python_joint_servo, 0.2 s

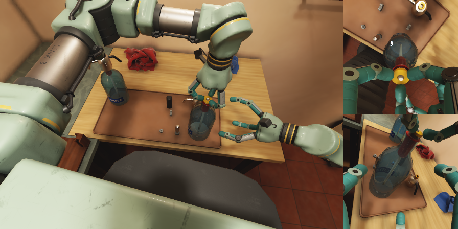R joints 47 63 -77 119 -74 18 -148, 431 -111 987, 31 87 -37, 94 -34 -1, 121, tips 0 -69 147, 60 34 147, -59 34 147. L joints 92 12 -91 101 -122 107 34, 444 -16 1050, 0 0 -100, 94 -35 0, 23, tips 0 20 132, 17 -11 132, -17 -10 132. Torso joints 453. Base. Head 14 57. Camera 94 15 1476, 52 14 -84, 25 -97 0
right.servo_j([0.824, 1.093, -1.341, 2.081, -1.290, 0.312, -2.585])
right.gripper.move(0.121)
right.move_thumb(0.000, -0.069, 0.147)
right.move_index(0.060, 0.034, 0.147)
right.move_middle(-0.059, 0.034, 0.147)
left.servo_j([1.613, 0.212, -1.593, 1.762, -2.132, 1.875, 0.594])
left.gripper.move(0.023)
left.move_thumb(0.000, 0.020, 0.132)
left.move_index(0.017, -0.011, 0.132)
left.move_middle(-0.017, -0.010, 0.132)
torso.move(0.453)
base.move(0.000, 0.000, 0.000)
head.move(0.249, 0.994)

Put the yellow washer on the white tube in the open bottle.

right.move_thumb(0.000, -0.068, 0.146)
left.servo_j([1.608, 0.210, -1.595, 1.760, -2.135, 1.871, 0.596])
left.gripper.move(0.008)
left.move_thumb(0.000, 0.017, 0.130)
left.move_index(0.013, -0.008, 0.130)
left.move_middle(-0.013, -0.008, 0.130)
